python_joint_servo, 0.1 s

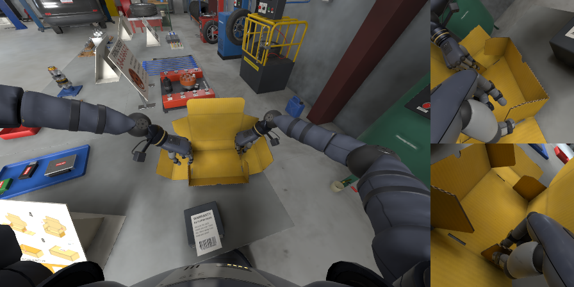R joints 68 36 -83 72 111 -61 -70, 560 -129 847, 1 1 -100, -8 100 1, 0, tips 18 43 123, 16 54 126, 6 45 62, -10 43 56, -22 42 51. L joints 116 42 -140 112 -42 25 121, 444 125 932, 1 -1 -100, -7 100 -1, 13, tips 15 -27 124, 15 -66 126, 7 -44 74, -10 -40 66, -22 -39 60. Torso joints 705. Base. Head 0 49. Camera 123 0 1414, 66 0 -75, 0 -100 0
right.servo_j([1.187, 0.621, -1.448, 1.258, 1.929, -1.073, -1.226])
right.gripper.move(0.000)
right.move_thumb(0.018, 0.043, 0.123)
right.move_index(0.016, 0.054, 0.126)
right.move_middle(0.006, 0.045, 0.062)
right.move_ring(-0.010, 0.043, 0.056)
right.move_little(-0.022, 0.042, 0.051)
left.servo_j([2.027, 0.734, -2.445, 1.953, -0.731, 0.443, 2.107])
left.gripper.move(0.013)
left.move_thumb(0.015, -0.027, 0.124)
left.move_index(0.015, -0.066, 0.126)
left.move_middle(0.007, -0.044, 0.074)
left.move_ring(-0.010, -0.040, 0.066)
left.move_little(-0.022, -0.039, 0.060)
torso.move(0.705)
base.move(0.000, 0.000, 0.000)
head.move(0.000, 0.856)

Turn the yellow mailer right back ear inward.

right.servo_j([1.169, 0.599, -1.457, 1.212, 1.926, -1.073, -1.250])
right.move_thumb(0.021, 0.080, 0.099)
right.move_index(0.026, 0.009, 0.096)
right.move_middle(0.006, 0.045, 0.063)
right.move_little(-0.021, 0.042, 0.051)
left.servo_j([2.016, 0.729, -2.435, 1.937, -0.723, 0.454, 2.101])
left.move_little(-0.021, -0.039, 0.060)
torso.move(0.704)
